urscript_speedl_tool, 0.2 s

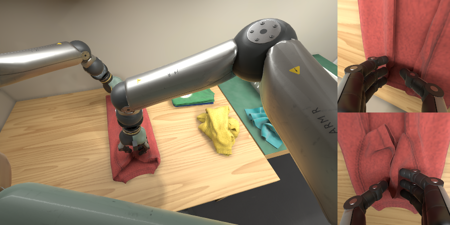R -138 560 247, -11 99 -4, 94 12 32, 22, tips 0 -20 145, 23 19 146, 0 19 147, -23 19 146. L -232 570 551, 32 93 16, -89 36 -30, 21, tips 0 20 145, 23 -19 147, 0 -19 146, -23 -19 146. Base. Head 10 52. Camera 599, 0 79 61, 100 0 0

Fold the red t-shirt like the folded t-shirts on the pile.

speedl(in_tool([0.000, -0.058, -0.010, 0.25, -0.01, 0.00]), a=5) # right
rq_move(210) # right
set_thumb([0.000, 0.000, 0.000]) # right
set_index([0.000, 0.000, 0.000]) # right
set_middle([0.000, 0.000, 0.000]) # right
set_ring([0.000, 0.000, 0.000]) # right
speedl(in_tool([-0.003, 0.049, -0.033, -0.17, 0.03, -0.01]), a=5) # left
rq_move(210) # left
set_thumb([0.000, 0.000, 0.000]) # left
set_index([0.000, 0.000, 0.000]) # left
set_middle([0.000, 0.000, 0.000]) # left
set_ring([0.000, 0.000, 0.000]) # left
set_base([0.000, 0.000, 0.00])
set_head([0.00, 0.00])
